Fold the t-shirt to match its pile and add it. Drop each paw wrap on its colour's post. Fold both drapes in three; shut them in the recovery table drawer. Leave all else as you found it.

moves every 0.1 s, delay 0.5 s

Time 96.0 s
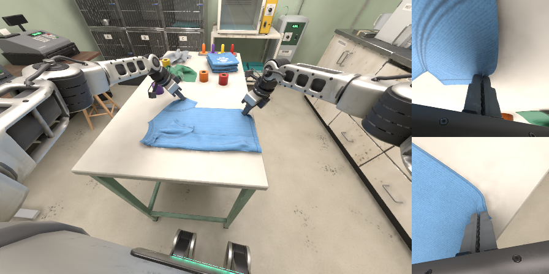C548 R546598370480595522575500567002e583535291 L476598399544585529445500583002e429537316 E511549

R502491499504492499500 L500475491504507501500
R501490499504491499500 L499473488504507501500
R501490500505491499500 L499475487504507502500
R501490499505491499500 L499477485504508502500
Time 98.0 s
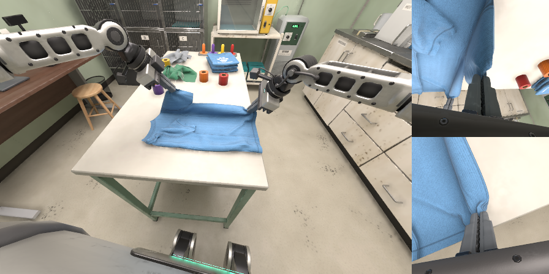C548 R547587361469588536518468593002e603532280 L473567367551581530494469595002e396523297 E511549

R500504492507487498500 L499510479505510502500
R500504493506487498500 L499511480506510502500
R500504494506487498500 L499511482506511502500
R500504495506488499500 L499512483505511502500
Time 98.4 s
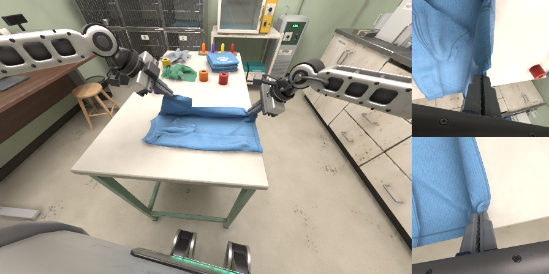C548 R547587357464585538499459591002e607532277 L472567357553580529510461591002e391522291 E511549

R499504495507488499500 L499513485505510502500
R500504496507487498500 L499516486506510502500
R500504496506487498500 L500518487506510502500
R500504497506487498500 L499521488506510502500
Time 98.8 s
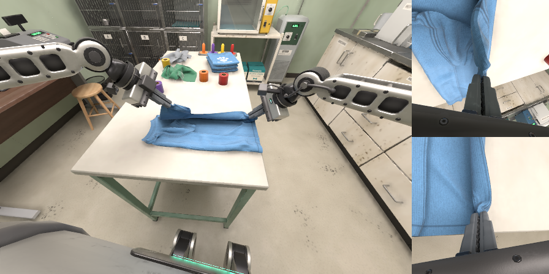C548 R547588353459583539481451585002e610534274 L472571347555579528525453585002e386525286 E511549

R500505497506488498500 L499522489506510502500
R500505498505490499500 L499519492505508502500
R500504499504492499500 L500515495503506501500
R500502499 L500509497
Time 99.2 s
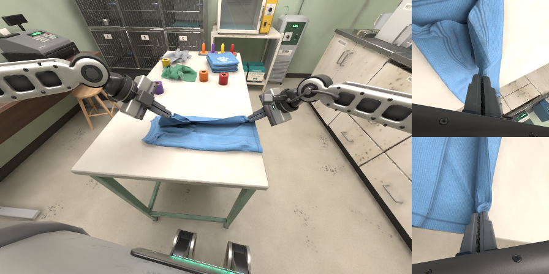C548 R546590351453580538464443574002e612537271 L471577341557578525539447576002e384528282 E511549

L500503499501501500500
hold
hold
R501502499 L499502500
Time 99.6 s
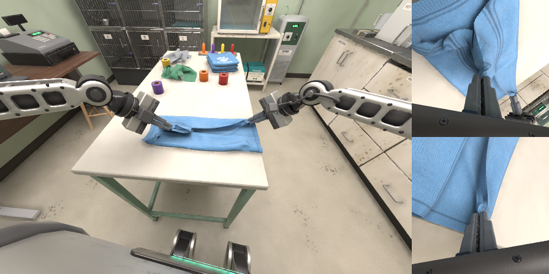C548 R546592350449578536451439562002e613540270 L471586336558578524550443565002e383530280 E511549

R501503498 L499505499
R501503497 L499507498
R501503498 L499507498
R501502499
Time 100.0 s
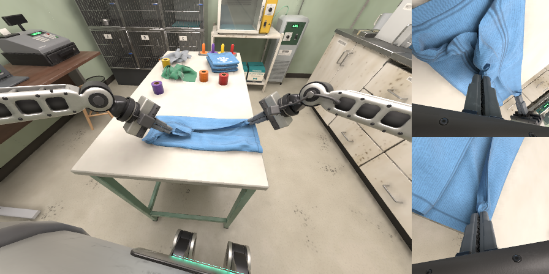C548 R546592350448577536448438559002e613540270 L471588335558578524552442562002e383531280 E511549

hold
hold
R500500500500500500518 L500500500500500500518
hold
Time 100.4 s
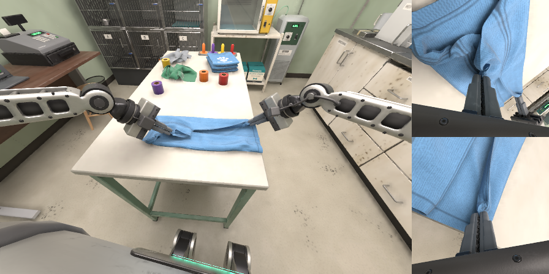C548 R547593349448577536448438559002e613541269 L471590335558578524552442562002e382531280 E511549

hold
hold
hold
hold
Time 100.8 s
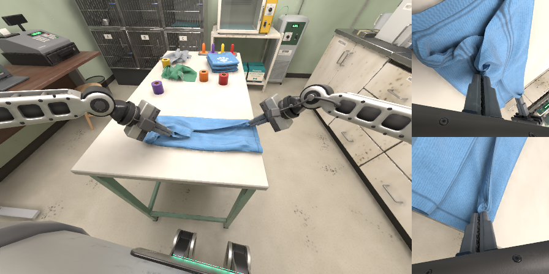C548 R547594349448577536448438559002e614541269 L471591335558578524552442562002e382531279 E511549

R505494497 L495494498
R509486493500499500500 L490487496
R514478490500498498500 L485479494498498501500
R516474489500496497500 L481475493497495502500
R517472489499495495500 L479474493496493503500
R516472489498494494500 L479473493495491504500
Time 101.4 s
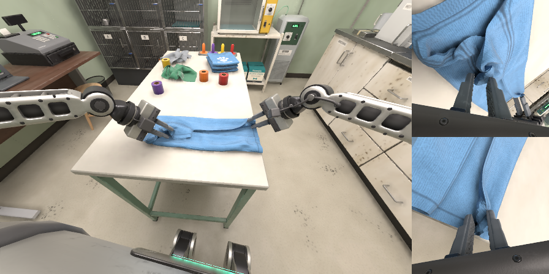C548 R547594349448578536448438559020e614541269 L471591335558578524552442562020e382531279 E511549

R515472489498493493500e504481496 L478473494494490505500
R516471490498493493500e503481496 L478474495494490505500e498497493
R515470490498493493500e502483496 L478474495494491504500
R514471491499493494500e501486498 L478475495495491504500
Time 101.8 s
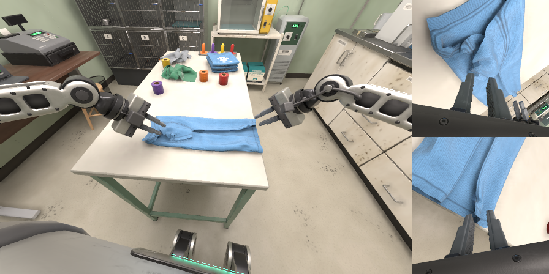C548 R552585345449579534445439557020e618537264 L464583332556579524551444565020e379530272 E511549

R510476493499494495500e500489499 L482480497496493503500
R507485495499496496500e499490500 L488487498497495502500
R503493498e500495499 L494494499498497501500
L498498500
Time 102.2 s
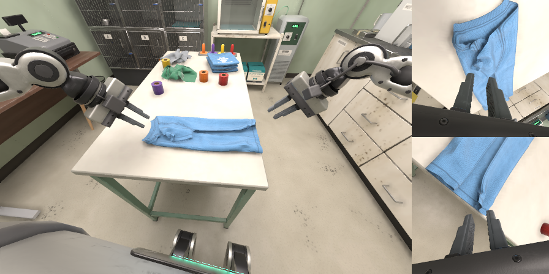C548 R559573340454584527434447553020e620530262 L455572330547585525544453576020e377529266 E511549

hold
hold
hold
hold
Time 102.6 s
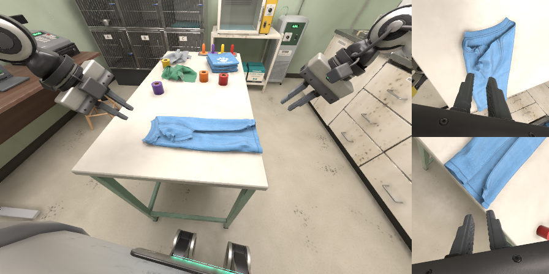C548 R564563337458588522426453547020e620524261 L447563328541588524537459583020e376529263 E511549

R500498500 L500498500
R500492500e500493500 L500492500e500493501
R500484500e500484500 L500484500e500484501
R500477500e500478500 L500477500e500479501
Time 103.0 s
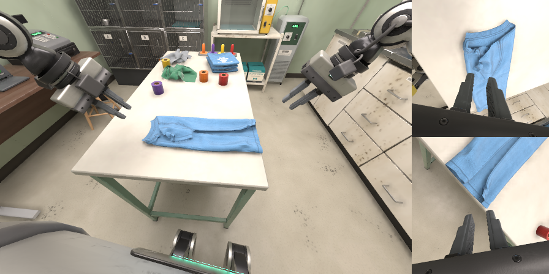C548 R564562337459588522425453547020e620524261 L446562328540588524537460584020e376529263 E511549

R500475500e500478500 L500475500e500479501
R500477500e500479500 L500476500e500479501
R500479500e500479500 L500479500e500479501
R500480500e500480500 L500480500e500479500
R500480500e500480500 L500480500e500479500
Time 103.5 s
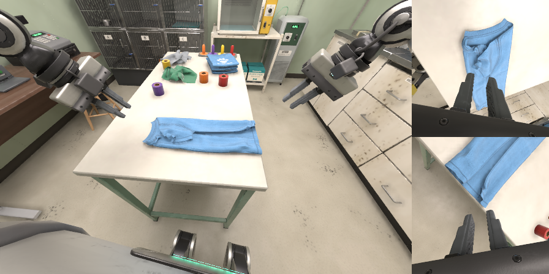C549 R564562337459588522425453547020e620524261 L446562328540588524537460584020e376529263 E511549

R500481500e500480500 L500481500e500479500
R500485500e500481500 L500486500e500480499
Re500489500 L500494500e500488499
hold
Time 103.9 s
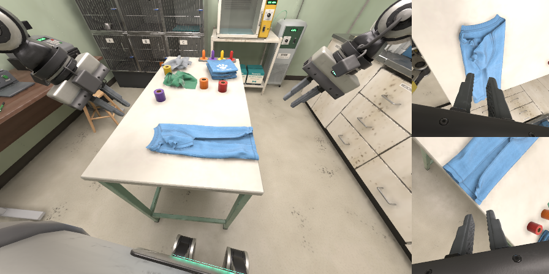C548 R564561337459588522425453547020e620523261 L446560328540588524537460584020e376529264 E511549

L500500500
hold
hold
hold
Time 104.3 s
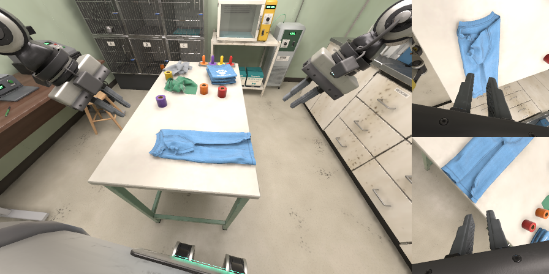C548 R564562337459588522425453547020e620524261 L446562328540588524537460584020e376529263 E511549

B499500497
B497500490
B494500482
B492500474
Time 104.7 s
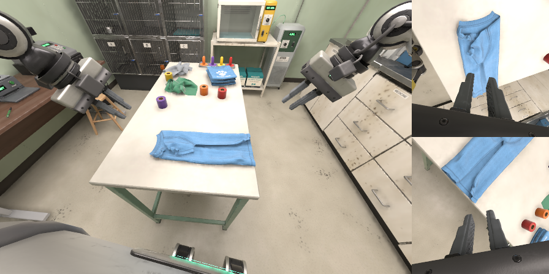C548 R564563337459588522425453547020e620524261 L446562328540588524537460584020e376529263 E511549

R501499499 B489500467
L501500500 B487501460
B485501453
B484501447
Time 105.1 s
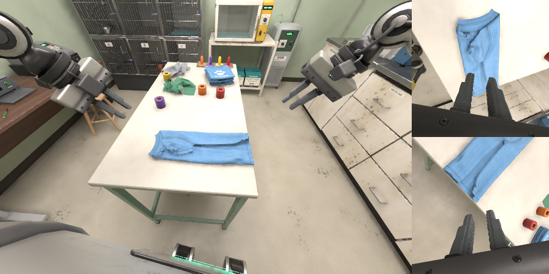C549 R564563337459588522425453547020e620524262 L446562328540588524537460584020e376529262 E511549

R501500500 B482501442
B480501436
L500499500 B478501431
B477501427
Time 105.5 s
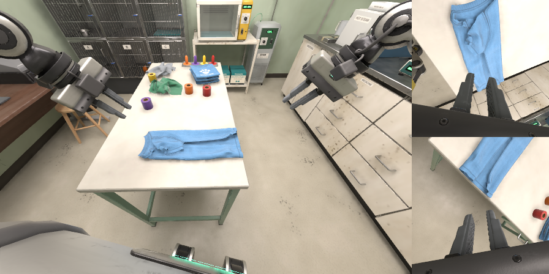C548 R565562337459588522425453547020e619524264 L447562328540588524537460584020e375529262 E511549

B476502424
L500500500 B475502421
R500500499 L500500500 B474502419
B474502418
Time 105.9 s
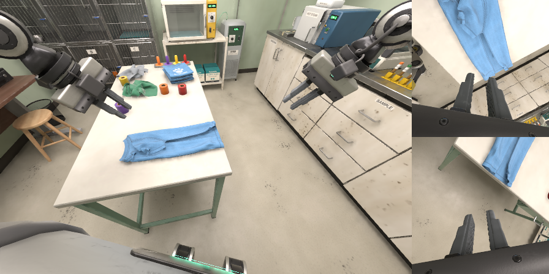C549 R565562337459588522425453547020e619524265 L447562328540588524537460584020e375529261 E511549

B474502417
B474502417
B474502418
B474502420
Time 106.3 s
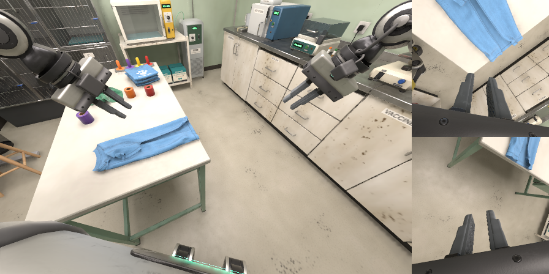C548 R565562337459588522425453547020e619524266 L447562328540588524537460584020e375529261 E511549

B475502422
B476502425
B478501428
B479501433
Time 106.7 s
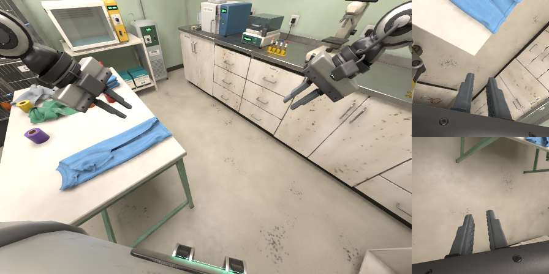C548 R565562336459588522425453547020e619524266 L447562328540588524537460584020e375529261 E511549

B480501438
R499500500 B482501443
B484501449
R499500501 B486501455
